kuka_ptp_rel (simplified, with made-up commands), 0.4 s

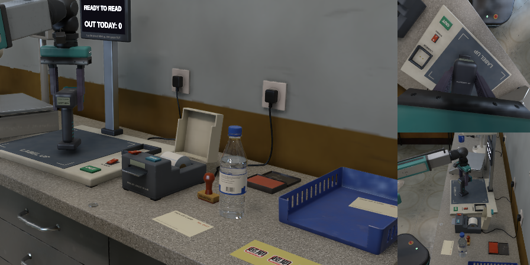R joints 30 99 132 0 -99 -22, 609 -320 1001, 0 0 -100, 14 99 0, 57. Torso joints 648. Camera -812 -545 1286, 96 -10 -25, -10 -100 2

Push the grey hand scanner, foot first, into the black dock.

PTP_REL {A1 5.27, A2 0.52, A3 35.1, A4 0.15, A5 -0.57, A6 7.00}
GRIP(46.7)
